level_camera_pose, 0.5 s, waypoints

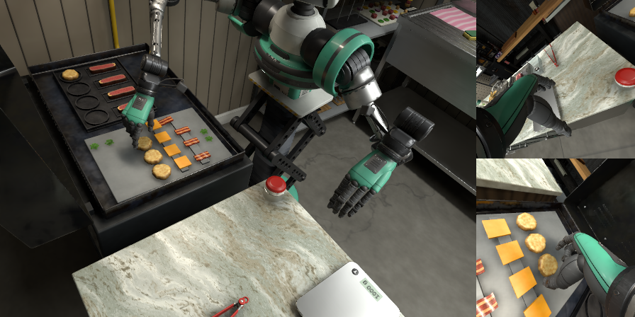R -189 795 809, 0 100 0, -36 0 -93, 48, tips 15 4 124, 15 89 125, 6 44 74, -10 40 66, -21 39 60. L 362 654 533, 0 100 0, 76 0 65, 96, tips 15 12 123, 21 -106 124, 4 -106 125, -13 -107 122, -28 -104 102. Base. Camera 848, 10 72 69, 99 -14 0
R453699452500600500464500407048t500500500i500500500m500500500r500500500l500500500 L591663383500600500576500565096t500500500i500500500m500500500r500500500l500500500 B500500500

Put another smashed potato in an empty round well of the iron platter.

R453703452500600500465500406048t500502500i500499500 L591664383
